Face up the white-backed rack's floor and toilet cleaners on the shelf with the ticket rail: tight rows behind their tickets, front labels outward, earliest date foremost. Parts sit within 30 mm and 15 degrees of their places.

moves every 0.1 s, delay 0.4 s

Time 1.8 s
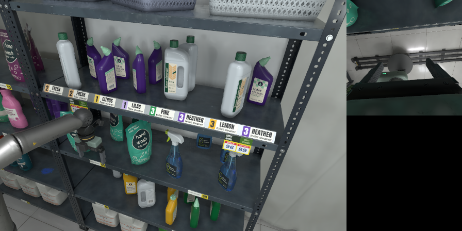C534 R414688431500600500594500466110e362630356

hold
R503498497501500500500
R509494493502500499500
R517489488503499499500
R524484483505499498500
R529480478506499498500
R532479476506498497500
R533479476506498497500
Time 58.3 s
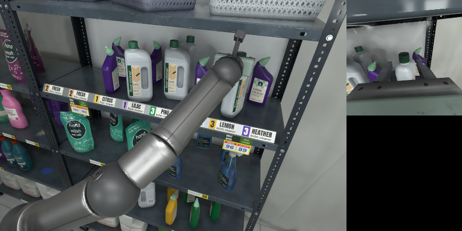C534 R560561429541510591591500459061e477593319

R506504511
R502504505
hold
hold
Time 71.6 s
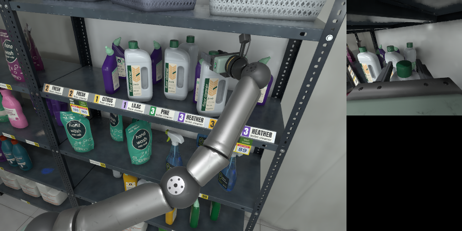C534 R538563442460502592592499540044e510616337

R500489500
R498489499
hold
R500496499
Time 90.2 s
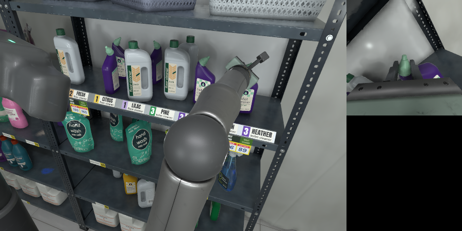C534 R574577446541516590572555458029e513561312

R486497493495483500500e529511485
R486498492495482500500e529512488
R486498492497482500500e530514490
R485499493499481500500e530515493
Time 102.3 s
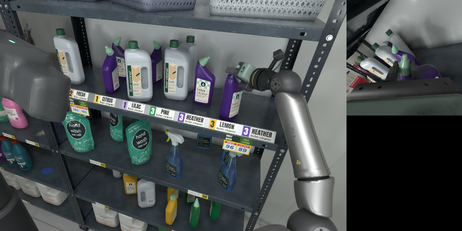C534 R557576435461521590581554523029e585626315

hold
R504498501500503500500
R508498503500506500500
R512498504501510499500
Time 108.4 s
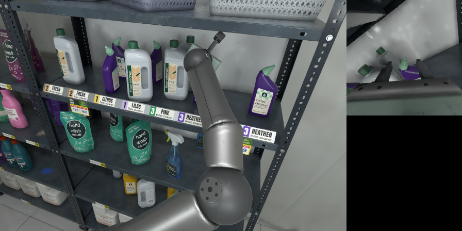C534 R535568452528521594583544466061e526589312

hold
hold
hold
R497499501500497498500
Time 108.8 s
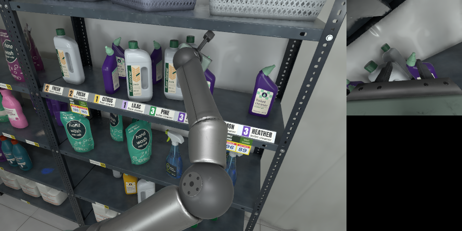C534 R530568453528521594583544466061e521589314

R494498502501494496500
R491498504502491495500
R486497506502488493500
R484496507503487491500
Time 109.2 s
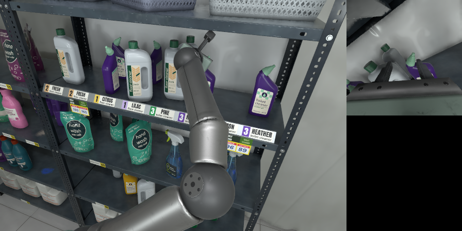C534 R530568453527521594584543466061e521589314

R483496507505487490500
R482496507506487489500
R482496507507488489500
R482497508508489489500
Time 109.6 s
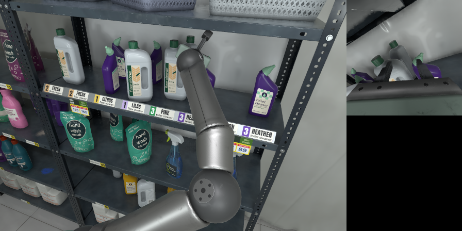C534 R525567455514516598591536481061e525594315

R482497508508490489500
R482498508509491489500
R483499507509492490500
R488499505507494492500
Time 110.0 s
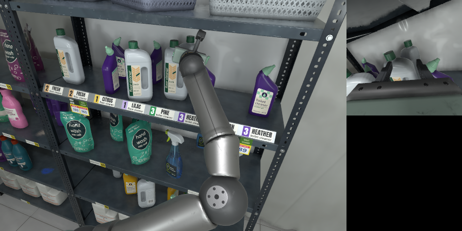C534 R517565458497505600598521502061e531603320

R492499504505496495500
R496499502503498498500
hold
hold
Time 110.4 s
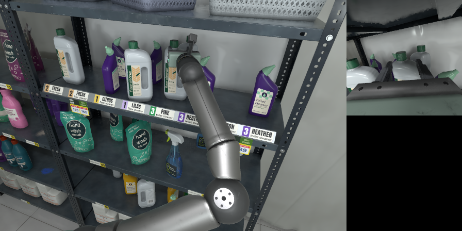C534 R509564461484493598599504517061e536611325

hold
hold
hold
R501500500
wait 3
R498497509
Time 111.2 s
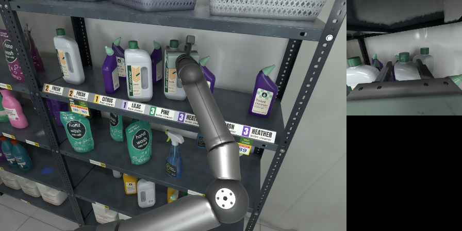C534 R507564462481490598598500519061e537614328

R497494519
R496495528
R496495529500501500500
R496497526
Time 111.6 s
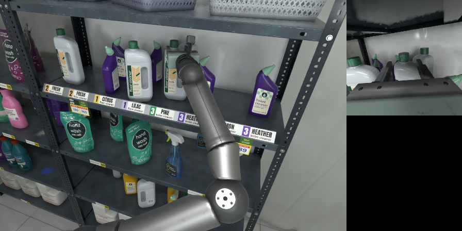C534 R508564462481489598598500519061e537614328

R496500520
R499502513
R500502506
R500501502
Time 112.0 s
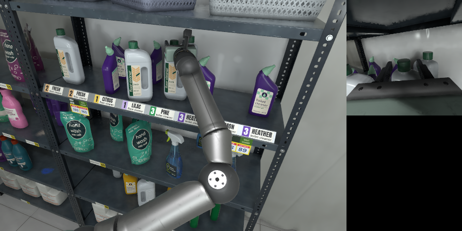C534 R505562474481490598598500519061e534612338

hold
hold
R500500499500500500460
R500500499500500500460
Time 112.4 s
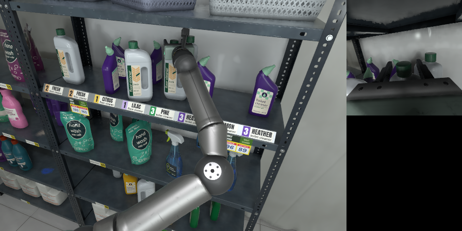C534 R504562479481490598598500519061e532611344

R500500500500500500460
R501500500500500500490
R501499500500500500490
R501494500500500500490
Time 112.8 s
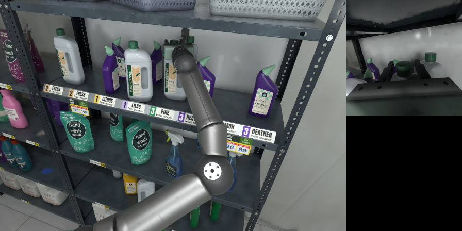C534 R504562479481490598598500519038e532611344

R500490500
R498489499
hold
R500496499
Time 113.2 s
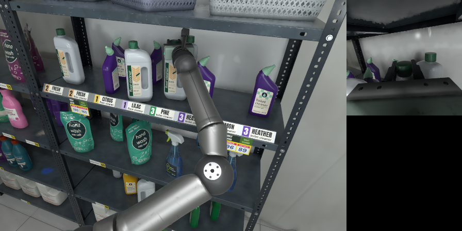C534 R504562479482490598598500519034e532611344

hold
hold
hold
hold
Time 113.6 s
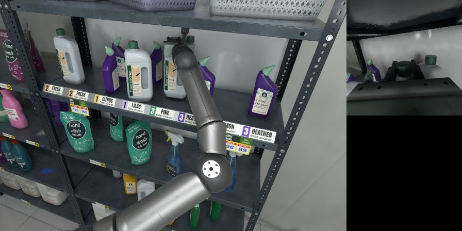C534 R504560479481490598598500519034e531611345

R497496494501501500500
R494494487501503500500
R488491475500504500500
R483488465500504499500e494478463
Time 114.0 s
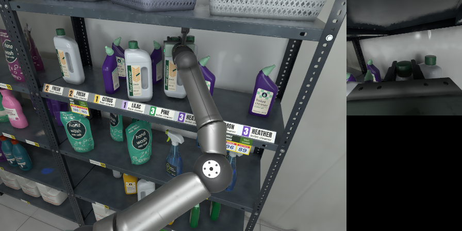C534 R504559479481490598598500519034e531610345

R478486460500503499500e495483464
R475485462
R473486468
R472487475
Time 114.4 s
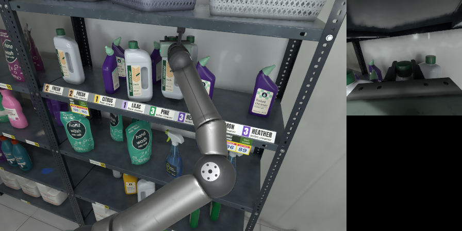C534 R501557471486489598599500514034e530604337

R469488481e493491490
R464490484500499500500e493491495
R457492487500498500500e491489499
R452494491500498500500e489488504
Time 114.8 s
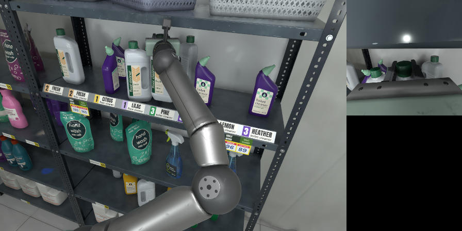C534 R490552455488490599599500512034e528597322

R451496497500498500500e488487510
R452498502501498500500e487486515
R452499507501498500500e484485520
R450499512e480483525
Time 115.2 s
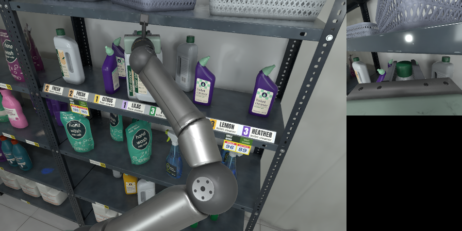C534 R473548448486490599599500514034e524592319

R452498517500499500500e477482528
R455498520e474483529
R457499525501499500500
R456498528
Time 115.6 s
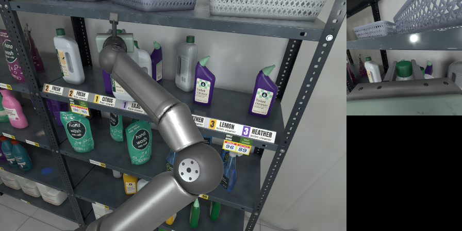C534 R451548449483490598599500517034e517586325

R456498529e464485531
R457498529500500499500e462488532
R458498530500501499500e459491532
R457498530500502500500e458495534
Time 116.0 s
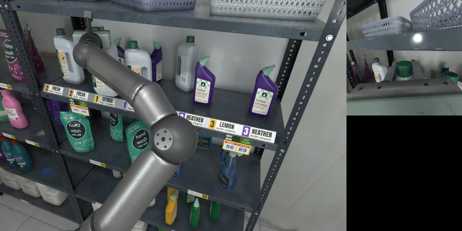C534 R430548459482489598598501518034e505578338

R457499530500502500500e459501537
R458501531500502500500e460507539
R459504530500502499500e461513540
R459506528501503499500e461516539
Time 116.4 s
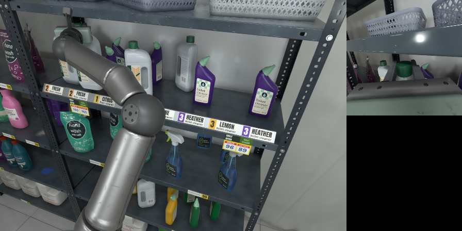C534 R410548471483489598599500517034e488573352

R460510524501503499500e462518535
R462514521501503499500e463519530
R465516517500503499500e465519525
R469516514499502500500
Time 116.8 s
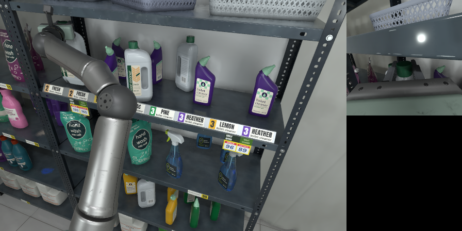C534 R391549484486489598599500514034e469576368

R476515510
R483513507500501500500
R492509504
R498505501
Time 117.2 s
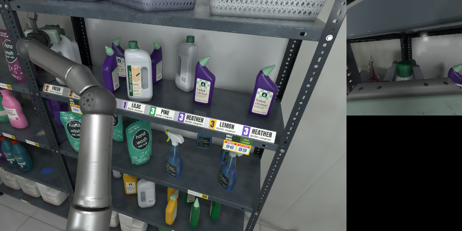C534 R374556493490489599600499510034e452584381

R502502499
hold
R500499499
hold
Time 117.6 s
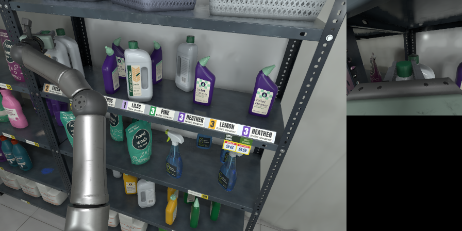C534 R367561496492489599600500508034e443589386

hold
R500500499500500500522
hold
hold
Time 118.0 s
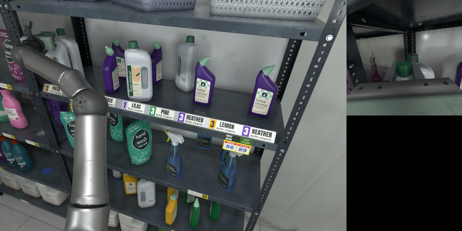C534 R367562495492489599600500508034e444589386

R500502501
hold
R500498500
R500495498
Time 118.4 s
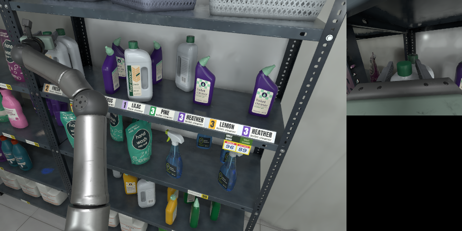C534 R367562495492489599600500508056e444588386

R500497491
R501500484
R501502479500501500500
R502503478500500500500e513490490
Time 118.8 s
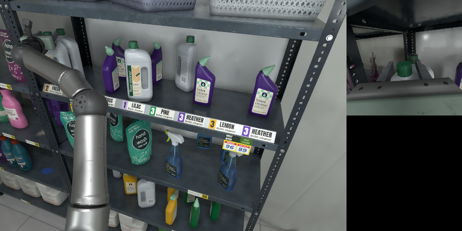C534 R367561495492489599600500508056e444588386

R506502480501495500500
R512502484502490500506
R516503488502486500500
R518503490501484500500
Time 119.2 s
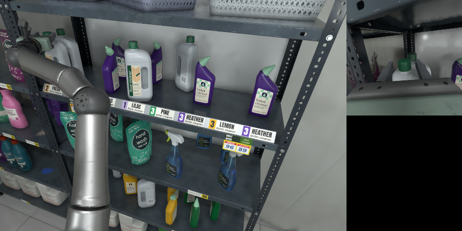C534 R368562487492489599600500508056e447585382

R521503492499482500500e545501487
R522502493498482499500e544505488
R524502495496482498500
R524501494495483497500
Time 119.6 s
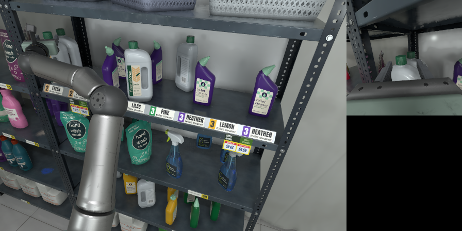C534 R374563481476487596597499524062e461580376

R525500494493487496500
R523501496491490495500
R519500495490494496500e448459448
R520498496489499496500e441468457
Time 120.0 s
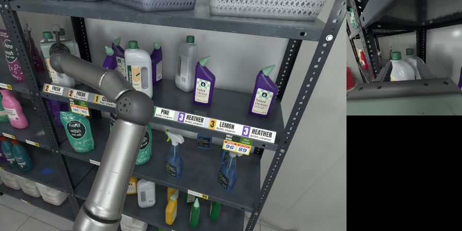C534 R384564478451492587587499549062e480580370

R520496495488504496500e451480469
R521497496488508496500e464489478
R520500498489511497500e474494486
R518502500490513499500e481497490
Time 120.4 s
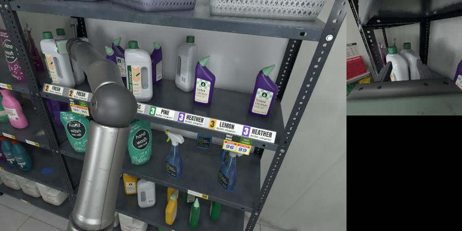C534 R394564477440506580580501560062e472567351

R516501501491514500500
R514502501492515500500
R513503502494516501500
R512503502495516502500
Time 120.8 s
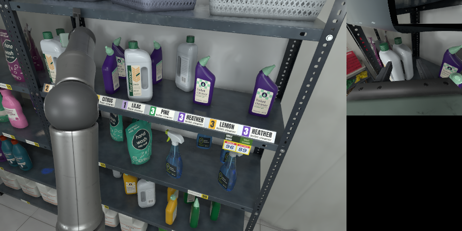C534 R402563475451524584587506549062e455561340

R512503502496517502500
R511503502497518503500
R510504502497518503500
R510504502498518503500
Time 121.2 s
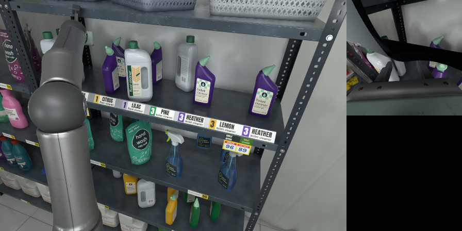C534 R408564476471533590596510527062e450561337

R509504502500518503500
R509504502501518504500
R509504502501518504500
R508505502502518503500
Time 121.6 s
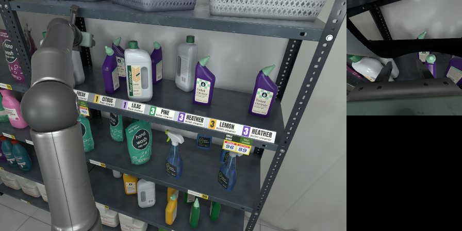C534 R413565477494537593599515500062e446561338

R506505502502518503500
R507505502502518503500
R507505502503517502500
R507505502504517502500
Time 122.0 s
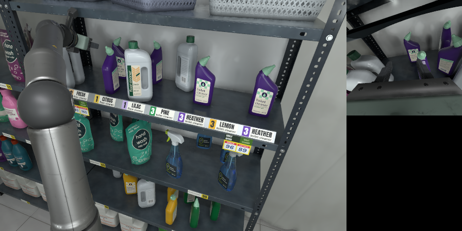C534 R417567478518536591594521473062e442562341

R506506502504517502500
R506506502504517502500
R506505501504517502500
R505505501504517501500
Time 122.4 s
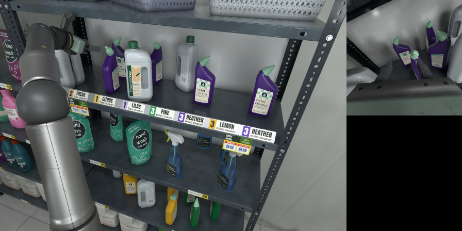C534 R420570478541534585583526450062e436565348

R504504501503514501500
R503503501502510501500
R503501500502505500500
R501501500501502500500
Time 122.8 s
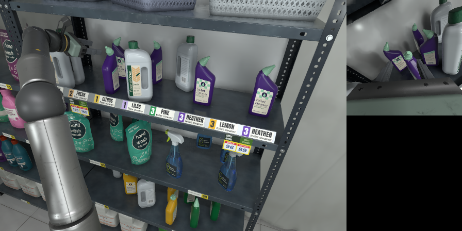C534 R423572479561531573566532432062e429570356

hold
hold
R507501506
R515503512
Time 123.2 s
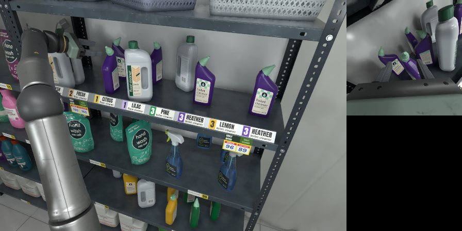C534 R424573480569529566556535425062e424575362

R521505517
R523506518
R520508517
R514508514
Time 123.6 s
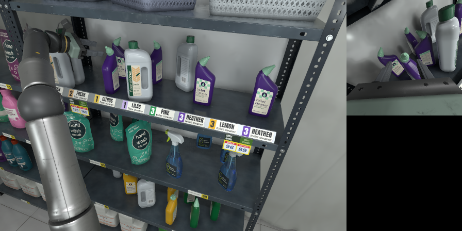C534 R426573481569529566556535425062e424575363

R508506508
R503504504
R500502501
R500501500
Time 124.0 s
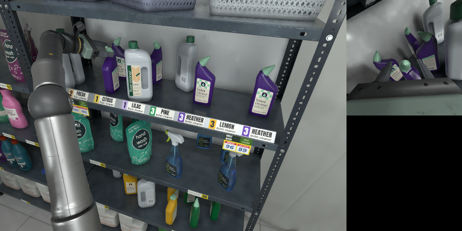C534 R435576489569530566556535425062e427577368

hold
R500500500500500500460
R500500500500500500460
R500500500500500500460
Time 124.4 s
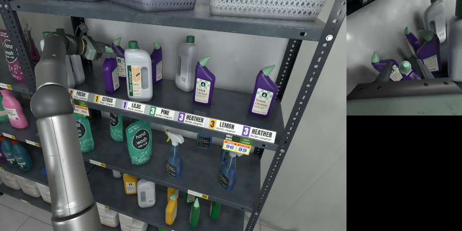C534 R436578491569529566556535425062e427578369

hold
R499499500
R499494500
R500490499
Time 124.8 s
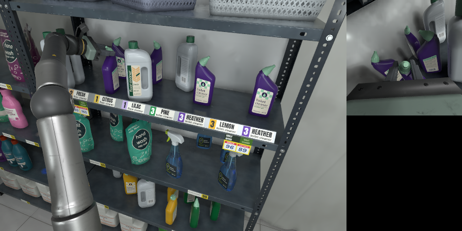C534 R436578491569529566556535425030e427578369

R501490498
hold
R500497500
R500498500
hold
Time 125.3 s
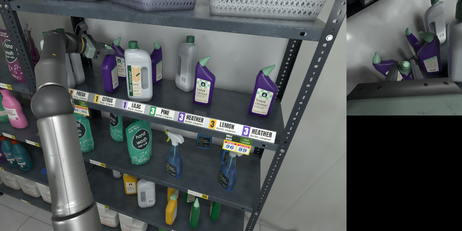C534 R436576491569530566556535425029e427579370

hold
R499498500500497500500
R499496501500494500500
R499494501500490500500
R497494502499487500500
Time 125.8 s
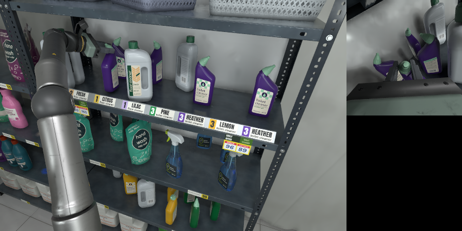C534 R436575491569530566556535425029e427579370

R496493501499484500500
R496492502500482500500
R496492501500482500500
R495492500499482500500
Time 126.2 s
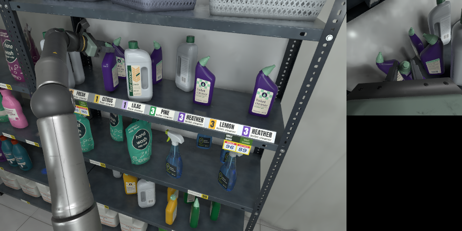C534 R436574492563529572563536431029e429576366

R495493500499482500500
R496493499500482500500
R495494498500482500500
R495493496500482500500
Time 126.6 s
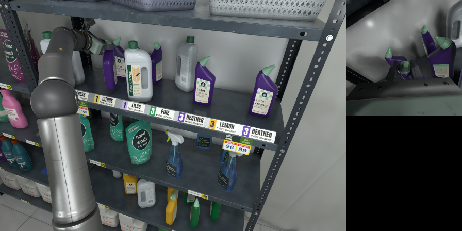C534 R434571493543530586578535449029e437569358

R495493494501481500500
R495493491501482500500
R496493489500483500500
R495493487500484499500
